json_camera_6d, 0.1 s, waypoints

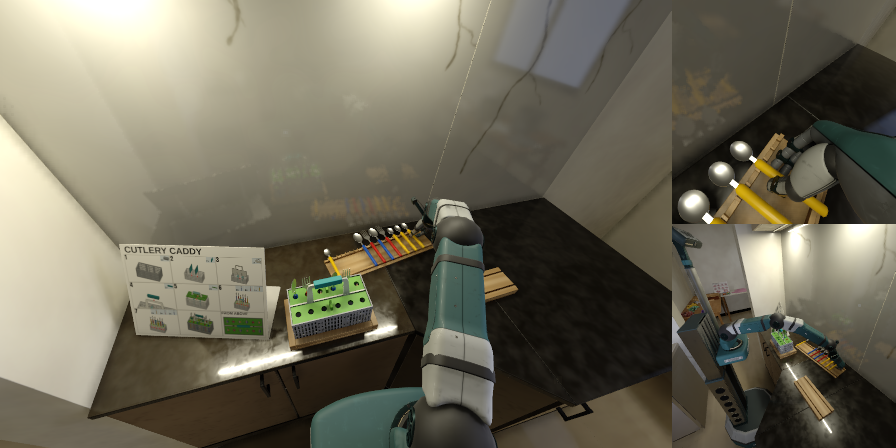R 332 44 1097, -47 55 69, 81 -4 59, 9, tips 15 33 125, 24 57 126, 7 57 126. Base. Camera 820, 0 -72 -69
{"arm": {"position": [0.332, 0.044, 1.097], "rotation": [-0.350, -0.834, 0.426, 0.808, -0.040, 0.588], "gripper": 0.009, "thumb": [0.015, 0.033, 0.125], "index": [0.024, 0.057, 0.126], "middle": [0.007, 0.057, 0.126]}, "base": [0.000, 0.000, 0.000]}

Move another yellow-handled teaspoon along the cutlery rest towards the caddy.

{"arm": {"position": [0.332, 0.038, 1.092], "rotation": [-0.349, -0.833, 0.429, 0.808, -0.035, 0.588], "gripper": 0.000, "thumb": [0.016, 0.045, 0.122], "index": [0.023, 0.052, 0.124], "middle": [0.006, 0.055, 0.124]}, "base": [0.000, 0.000, -0.001]}
